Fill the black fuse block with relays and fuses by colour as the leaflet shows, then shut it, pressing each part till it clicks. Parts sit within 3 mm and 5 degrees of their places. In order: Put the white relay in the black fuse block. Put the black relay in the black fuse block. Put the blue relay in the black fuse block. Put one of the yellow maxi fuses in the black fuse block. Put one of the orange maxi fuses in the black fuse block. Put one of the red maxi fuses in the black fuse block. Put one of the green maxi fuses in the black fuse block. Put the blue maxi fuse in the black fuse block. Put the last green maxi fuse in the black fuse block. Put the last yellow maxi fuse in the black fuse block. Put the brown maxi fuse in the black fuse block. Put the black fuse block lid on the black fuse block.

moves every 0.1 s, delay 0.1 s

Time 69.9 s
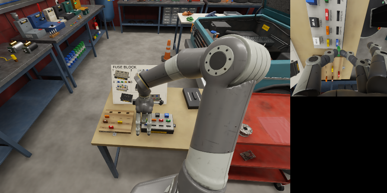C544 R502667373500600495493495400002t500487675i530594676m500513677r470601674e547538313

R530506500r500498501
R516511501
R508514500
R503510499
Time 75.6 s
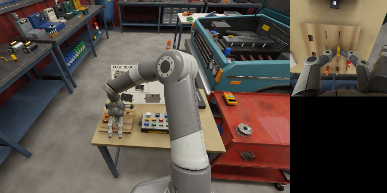C544 R458684382500600498493498400009t500482676i530625657m500515678r470625657e523556338

Rt500504500m500501500
Rt500507497i500498502m500489495r500497503
Rt500514493i500494505m500476488r500493506
Rt500520489i500493506m500466481r500493506
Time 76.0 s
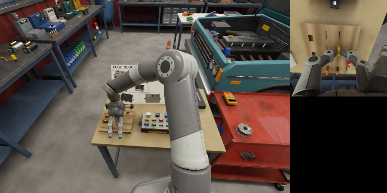C544 R458684382500600498493498400004t500486675i530624658m500513677r470624658e523556337

R500495500t500519490i500492506m500468483r500492506
R500487500i500492506m500468483r500492506
R502475500t500519491i500492506r500492506
R507463499i500492505r500492505
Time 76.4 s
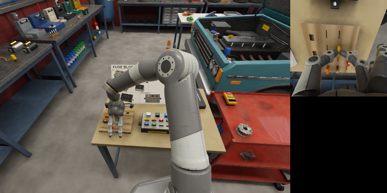C544 R458682382500600498493498400002t500487675i530615665m500512677r470615665e524555336

R519464498i500492505r500492505
R537476495499500500500i500492505r500492505
R550489493498500500500i500492505r500492505
R554496493
